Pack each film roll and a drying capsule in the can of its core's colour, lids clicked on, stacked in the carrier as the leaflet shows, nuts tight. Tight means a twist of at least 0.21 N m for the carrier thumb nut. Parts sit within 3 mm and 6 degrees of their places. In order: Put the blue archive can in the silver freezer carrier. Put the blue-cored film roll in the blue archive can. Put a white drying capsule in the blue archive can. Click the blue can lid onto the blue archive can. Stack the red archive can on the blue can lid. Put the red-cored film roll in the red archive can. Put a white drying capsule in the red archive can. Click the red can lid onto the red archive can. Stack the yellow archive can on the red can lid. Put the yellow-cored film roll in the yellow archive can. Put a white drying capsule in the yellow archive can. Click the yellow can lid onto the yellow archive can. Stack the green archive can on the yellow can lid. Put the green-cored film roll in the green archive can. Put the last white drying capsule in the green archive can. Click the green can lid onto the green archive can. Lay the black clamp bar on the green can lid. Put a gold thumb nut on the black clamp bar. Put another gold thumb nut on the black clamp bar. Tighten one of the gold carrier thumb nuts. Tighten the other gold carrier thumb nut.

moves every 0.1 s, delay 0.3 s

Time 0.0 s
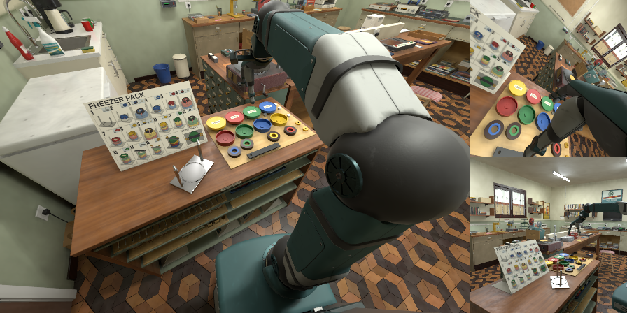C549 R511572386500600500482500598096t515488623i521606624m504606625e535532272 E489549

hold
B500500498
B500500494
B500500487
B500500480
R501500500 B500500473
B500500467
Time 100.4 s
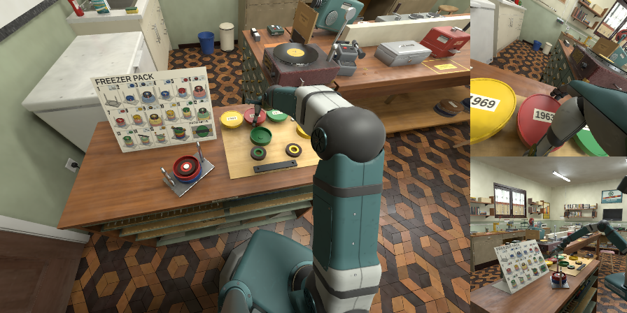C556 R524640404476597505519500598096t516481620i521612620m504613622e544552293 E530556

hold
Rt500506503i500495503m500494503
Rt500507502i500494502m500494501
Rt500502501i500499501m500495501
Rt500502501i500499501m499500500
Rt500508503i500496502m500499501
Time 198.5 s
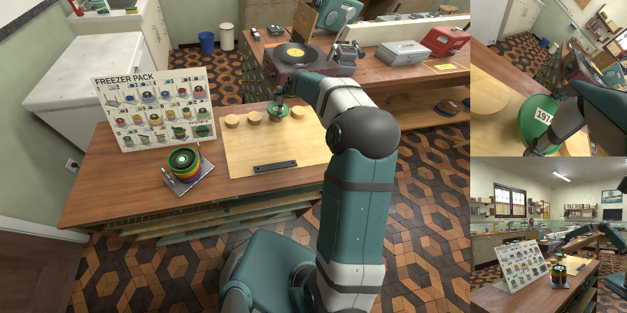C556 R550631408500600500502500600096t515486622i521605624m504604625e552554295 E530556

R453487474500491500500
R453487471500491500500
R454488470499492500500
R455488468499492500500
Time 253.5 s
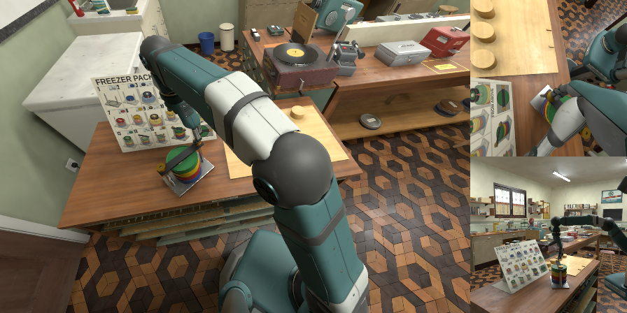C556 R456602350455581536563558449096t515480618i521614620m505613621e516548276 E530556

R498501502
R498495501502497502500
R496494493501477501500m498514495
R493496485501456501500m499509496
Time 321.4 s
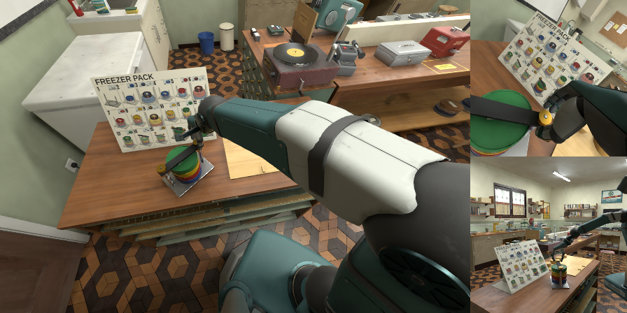C556 R465614342486599493459500591041t513519624i521575625m504575625e537533254 E530556

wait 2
R500487500t500490500i500510500m500510500
R502474498501499500500
R509467488502496498500
R516466477503493495500
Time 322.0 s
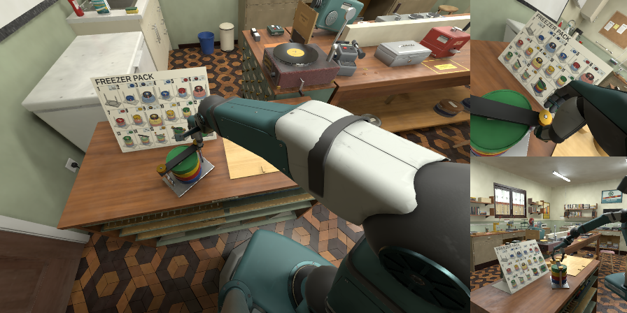C556 R465614342486599493459500591040t515519624i521575625m504574625e537533254 E530556

R521468469503489493500
R524473466504488492500
R521480471503490493500
R515486478502492495500
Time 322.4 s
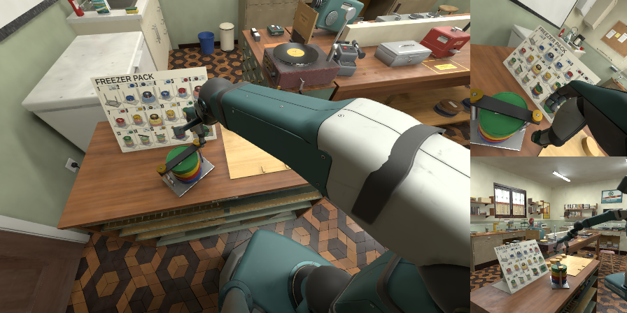C556 R470600336491599496452499588059t515510624i521584625m504584625e543531246 E530556

R507493489501496497500
hold
R500500500
R500500500
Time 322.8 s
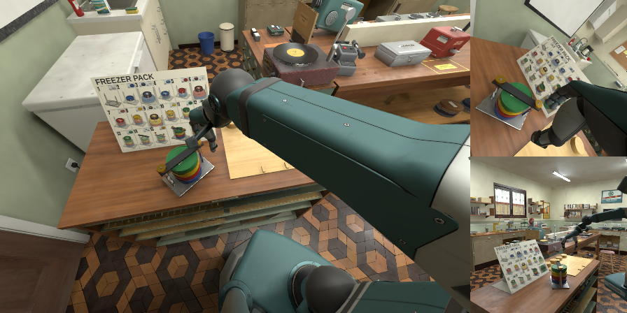C556 R478592325499600500440499580060t515509624i521584625m504584625e552529234 E530556

hold
hold
hold
hold
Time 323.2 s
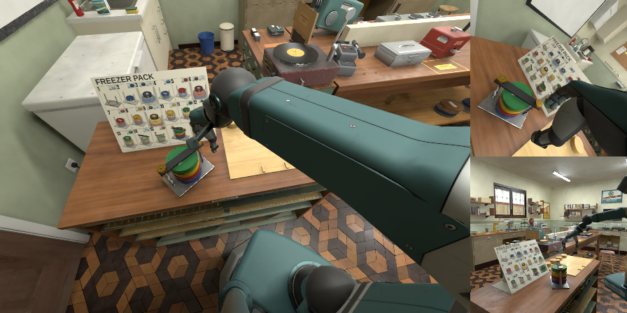C556 R479591324500600500440500580060t515509624i521584625m504584625e552530233 E530556

hold
hold
hold
hold
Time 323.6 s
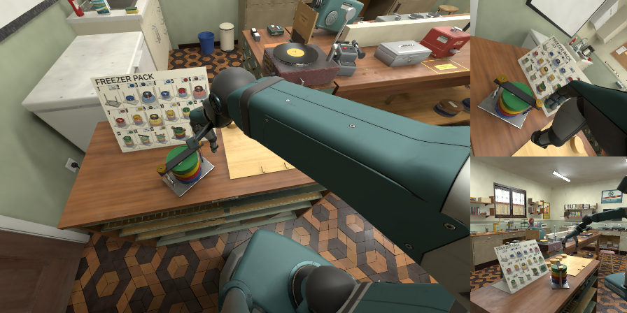C556 R479591324500600500440500580060t515509624i521584625m504584625e552530233 E530556

hold
hold
hold
hold
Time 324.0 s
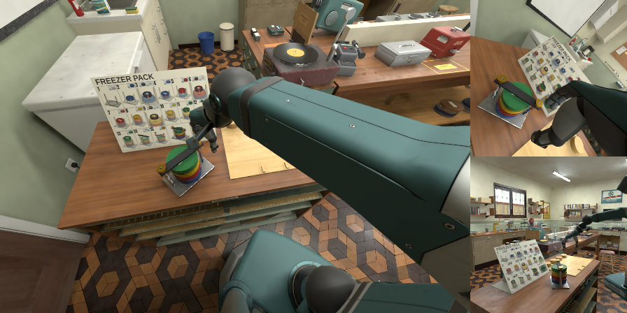C556 R479591324500600500440500580060t515509624i521584625m504584625e552530233 E530556

done
